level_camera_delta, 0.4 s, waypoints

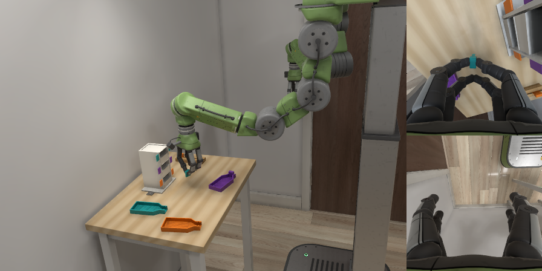R 436 576 1903, 0 100 0, -38 0 -92, 126, tips 18 -74 147, 18 74 147, -18 74 147, -18 -74 147. L -102 628 1254, 0 100 1, -65 -1 76, 5, tips 18 8 145, 18 -13 146, -18 -4 145, -18 4 145. Camera 1502, -3 37 93, 100 9 0

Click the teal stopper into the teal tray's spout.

R500500500 L432508393499445500495t500464473i500550456m500545457r500455456
